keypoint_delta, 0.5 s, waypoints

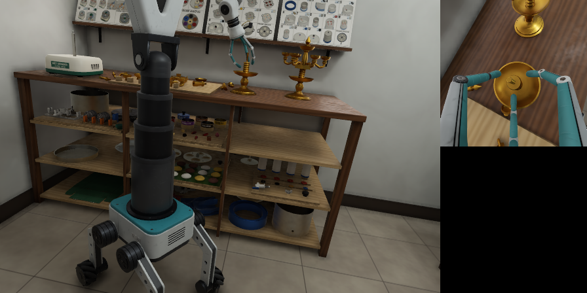R 150 52 1569, 45 86 24, -23 37 -90, 67, tips 0 -40 200, 34 20 200, -35 20 199. Base. Camera 1016, 3 33 94, 100 -10 0

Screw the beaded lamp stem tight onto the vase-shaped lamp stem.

R534488516372560459498496476t500499500i500500500m499500500 B500500500
